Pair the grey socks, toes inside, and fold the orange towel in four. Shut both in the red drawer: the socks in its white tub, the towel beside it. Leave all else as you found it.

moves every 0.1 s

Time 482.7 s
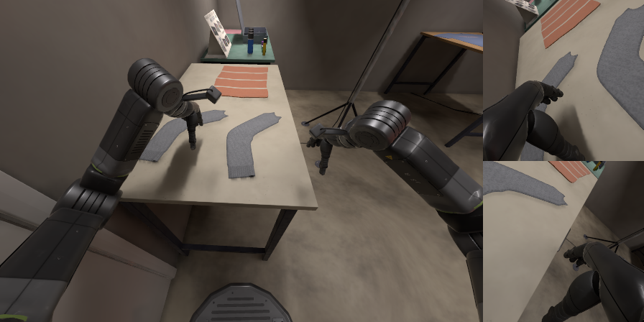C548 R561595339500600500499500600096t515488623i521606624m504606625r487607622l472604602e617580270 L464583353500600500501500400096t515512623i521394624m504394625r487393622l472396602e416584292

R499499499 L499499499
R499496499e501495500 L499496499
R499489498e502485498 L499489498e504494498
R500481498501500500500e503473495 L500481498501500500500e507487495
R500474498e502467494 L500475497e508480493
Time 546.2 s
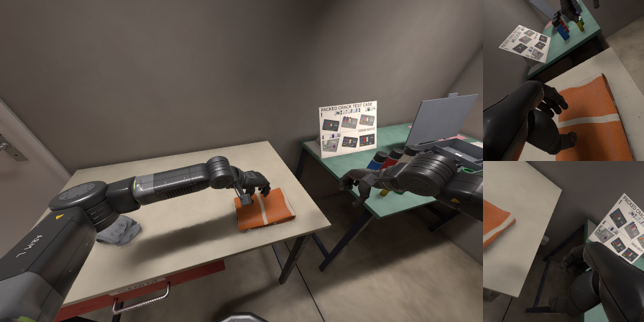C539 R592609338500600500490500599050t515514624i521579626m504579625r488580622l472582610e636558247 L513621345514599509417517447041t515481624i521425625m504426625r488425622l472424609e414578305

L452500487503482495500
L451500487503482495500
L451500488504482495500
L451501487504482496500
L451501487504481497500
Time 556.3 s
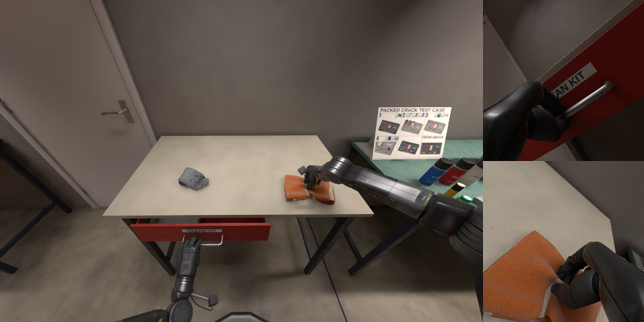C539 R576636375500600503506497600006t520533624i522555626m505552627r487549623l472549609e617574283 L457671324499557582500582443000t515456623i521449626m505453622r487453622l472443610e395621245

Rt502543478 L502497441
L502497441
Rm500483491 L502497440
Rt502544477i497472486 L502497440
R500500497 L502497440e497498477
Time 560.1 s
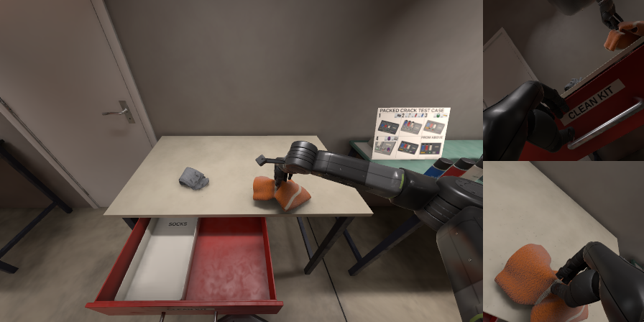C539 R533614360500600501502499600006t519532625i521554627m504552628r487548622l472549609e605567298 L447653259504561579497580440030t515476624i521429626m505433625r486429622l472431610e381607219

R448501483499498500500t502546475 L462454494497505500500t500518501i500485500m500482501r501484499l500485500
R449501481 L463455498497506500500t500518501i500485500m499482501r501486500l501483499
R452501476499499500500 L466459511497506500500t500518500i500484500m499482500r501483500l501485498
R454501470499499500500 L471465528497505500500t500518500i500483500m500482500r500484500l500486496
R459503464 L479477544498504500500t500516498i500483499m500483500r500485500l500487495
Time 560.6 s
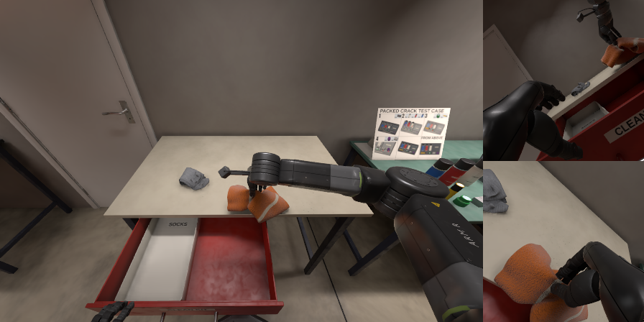C539 R509615347500600500500500600006t520532625i521554627m504552628r487547622l472549609e589569307 L431634265511565575491576435088t515505625i521402626m504403626r487404622l473406607e365576226

R464504460500499500500 L486487553499503500500t500510498i500489498m500488500r500487499l499489495
R470504456 L490492557500503501500
R474505453 L491492559499503501500
R477511452e472499508 L492492559498503501500r500499500
R480518456e471488509 L494492558497503501500
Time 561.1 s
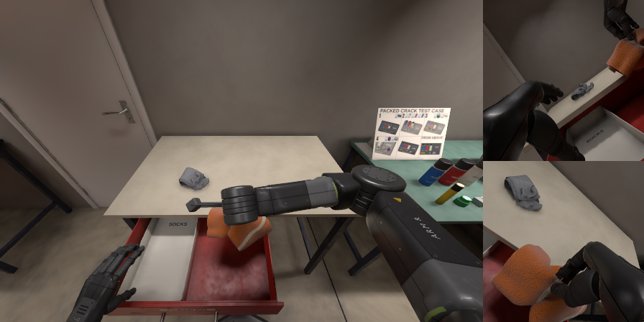C539 R494619325500600501499499600006t520532625i521554627m504552628r487547622l472549609e575571311 L426630293515567572487574434096t515512623i521394624m504394626r487393621l472396602e363561231

R485529466500500500500e471487507 L497490558494503502500
R490539475e477501503 L500488559491504502500
R496544486500500500500 L504487555487504503500
R499545492501500500500 L507486552486504504500
R500540495 L509486544487504504500
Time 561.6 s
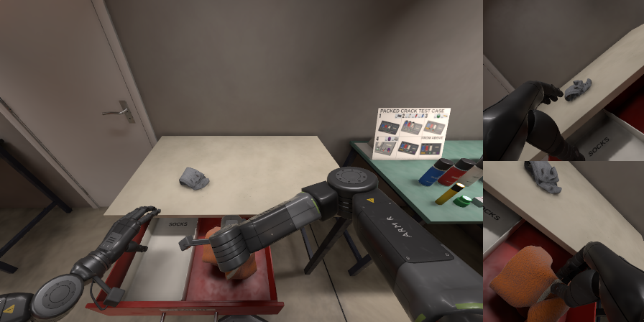C539 R490639315500600502499498600006t520532625i521554627m504552628r487547622l472549609e565574312 L427625320516580557478559422096t515512623i521394624m504394626r487393621l472396602e363558233

R500532496 L508488534489503503500
R500527497501500501500 L507490529490503503500
R500526496 L507491528491503503500
R500525495 L507491530491503503500
R500524495 L507491530490503503500
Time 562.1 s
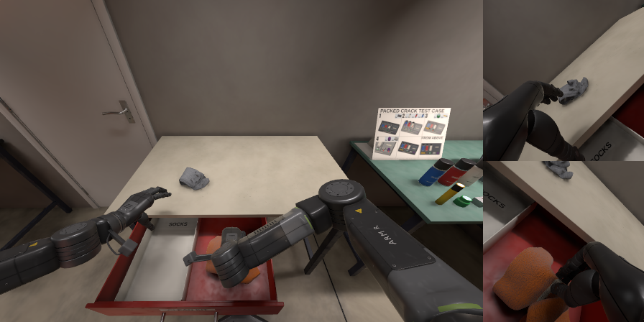C539 R490653313500600503499497600006t520533625i521554627m504552628r487547622l472549609e563582310 L430621335514590542472544415096t515512623i521394624m504394626r487393621l472396602e364565239

R501524495501500500500 L508491530490503504500
R501526494 L509492534489505504500e508513536
R501529493 L510492542488507505500e513511547
R501532492 L511491551487510506500
R501528495 L513493554488512506500
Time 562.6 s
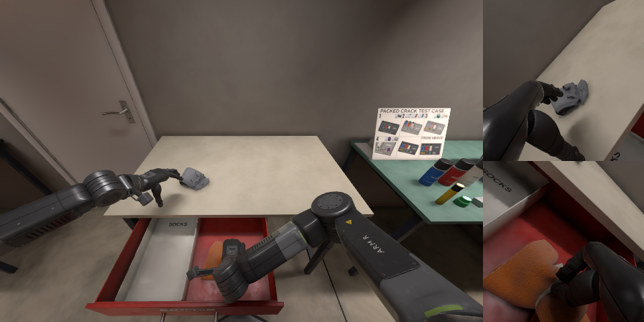C539 R490668310500600504499496600005t520533625i521554627m504552628r487547622l472549609e560591307 L434618355510597521458523412096t515512623i521394624m504394626r487393621l472396602e369573259

R501522497 L515496556489514506500
R502513498 L514498556490515506500
L514500556491515506500
L512503553493514506500
L510509547494513506500
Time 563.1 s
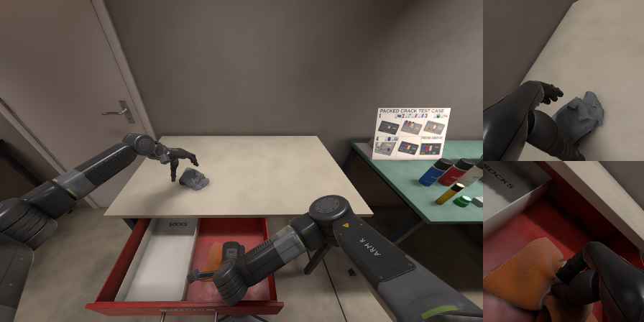C539 R489670310499600504499496600005t520532625i521554627m504551627r488546621l472549609e559593306 L441618382503600503436504423096t515512623i521394624m504394626r487393621l472396602e390575290

L507522531496509504500
L503535516498505503500
L499538505
L499534501
L499527500
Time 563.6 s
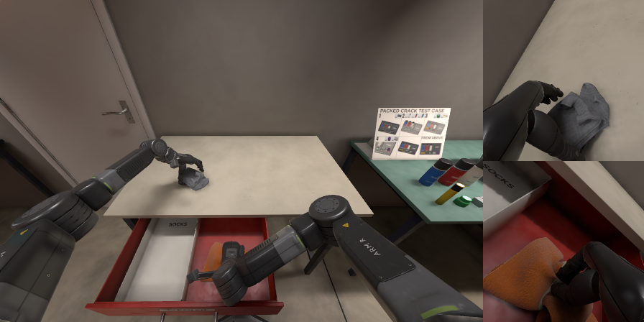C539 R489670310500600504499496600005t520532625i521554627m504551627r488546621l472549609e559593306 L442634388500600499431499428096t515512623i521394624m504394626r487393621l472396602e403580298

L500521500e503507499
L501511500
hold
hold
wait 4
L501498499
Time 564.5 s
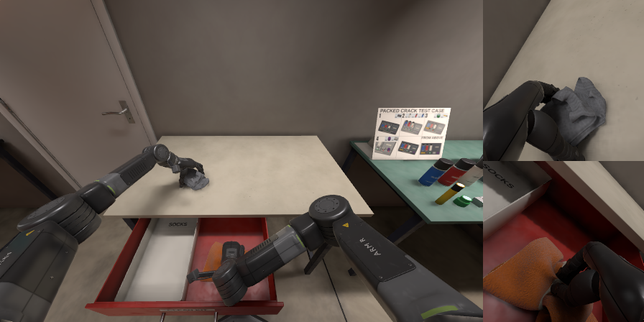C539 R489670310500600504499496600005t520532625i521554627m504551627r488546621l472549609e559593306 L442639388500600500431500428096t515512623i521394624m504394626r487393621l472396602e404582298

hold
hold
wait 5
L502499500
hold
L501499500
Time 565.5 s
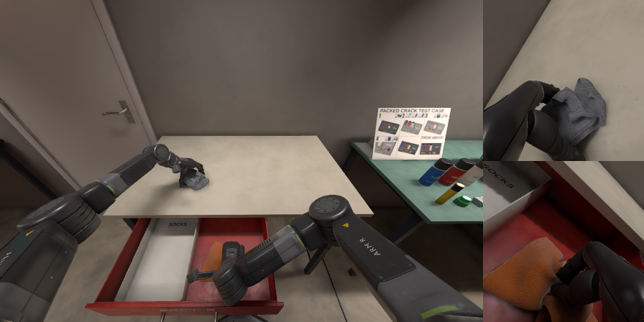C539 R489670310500600504499496600005t520532625i521554627m504551627r488546621l472549609e559593306 L442639388500600500431500428096t515512623i521394624m504394626r487393621l472396602e404582298

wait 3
R502508498500500500500t501544478i497473487m501486492r500503501l499502501 Lt500492501i500508501m500504499r500505500l500502501
Rt498521494i500495499m499506500r499514504l495516504 L501498500t500486501i500514501m500509499r500510500l501507504
R503508498501500499500t495480502i500531502m499537502r498543505l496537501 Lt500485501i500515501m500512500r500512500l501508504
R503508498t496459499i500544499m501549500r497552501l501545494 L501497500t500487500i500513500m500513500r500512500
R503507499501501500500t496453497i499549494m501545498r501542497l503532492 Lt500487500i500513500m500513500r500513500l500507503
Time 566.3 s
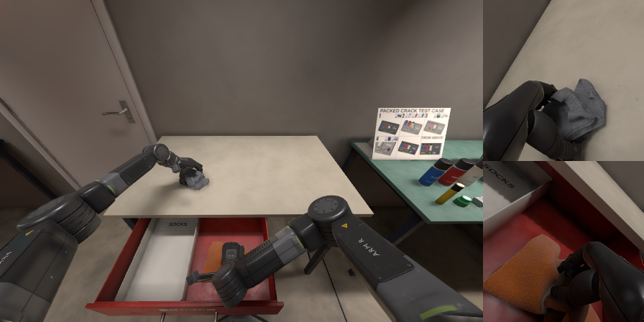C539 R489671310500600506499494600042t517523627i522579629m503581629r486584627l468584611e558593306 L442638388500600500431500428072t515496624i521412625m504407625r488407621l473404606e404581298

Rt497452491i499537490m502530495r504526494l502516494 L501497499t500487500i500512500m500512500r500512500l500507503
R502503498501500500500t498466489i499514496m501515496r503512496l502509495 Lt500487500i500512500m500512500r500512500l500511502
R502502498t499480491i500499501m500503499r500503498 L501497498t500489500i500512500m500512500r500512500l500514501
R501500498502500500500t500492496i500493503m499498501r499499500l502503498 L501497499t500491500i500505500m500512500r500512500l500511500
Rt501499499m499497501l501500501 Lt500498500i500505500m500505500r500505500l500511500
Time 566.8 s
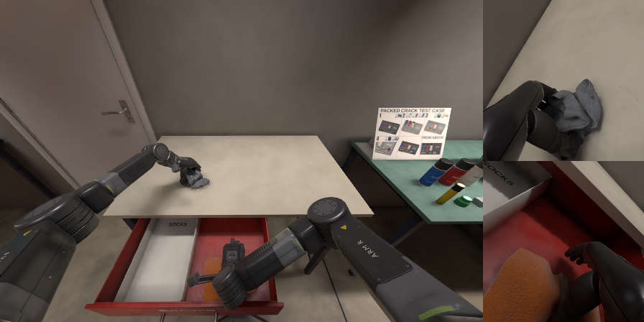C539 R490672309500600507499493600096t514472616i521608623m504608625r488608621l472604602e558594305 L442637388500600500431500428036t515479625i521429625m504427625r488426622l473421609e404581298

Rt501505503 L501498499t500498500m500505500r500505500l500504500
R501499500501500500500t501507503m500499500l500501500 L501498499t500495499m500502500r500505500l500505500
R501499500502500500500t501509504 L501497499t502478494i499511497m500506498r500507500l500507500
Rt501509504 Lt503465487i499518494m500510497r500506500l500508500
Rt500509503 Lt502475491i499514496m500508498r500505500l500506500
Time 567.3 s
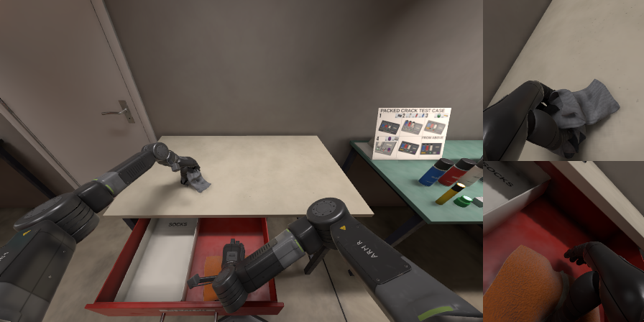C539 R489672309500600508499492600096t515480620i521606624m504607625r488607621l472605602e558595305 L442637388500600500431500428010t516462620i521438624m504435624r487435622l472432609e404581298

R501500499501500500500t500509503 L501498499t501491497i500507498r500504500l500505500
R501500499502500500500t500508503e496498501 L501497499t501498500i500506499m500502500r500504500l500504500
Rt500507502e495497502 Lt500501501i500504499r500504500l500504500
R501500500502500500500t501506502 Lt500502501i500503500m500501500
R501499500t501506501 L501498499t500503501i500502500r500503499l500502500
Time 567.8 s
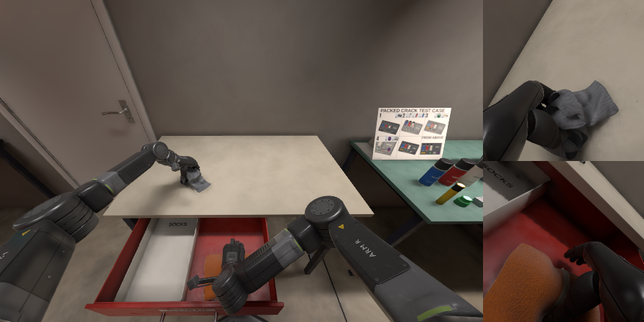C539 R489672309500600510499490600096t515488623i521606624m504607625r488607621l472605602e557593306 L442636388500600500431500428012t516464622i521438624m504437624r487440622l472438610e404581298

R502489499t501505501 L501497499t500503501m500500501
R502478499501499500500t501505501 L501497499t500502501i500501500
R503464499 Lt499502501r500501500l501501500
R503455499500498500500t500498500 L501497499
R504449498499498500500t499496499 Lr500501500l500501500
